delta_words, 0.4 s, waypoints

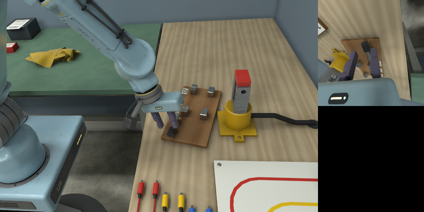R -33 482 500, 25 96 -9, -91 26 32, 31. Base. Camera 1365, -5 64 76, 100 9 0

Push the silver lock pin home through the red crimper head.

R right 13 down 28 near 2 cw 1 B500500500
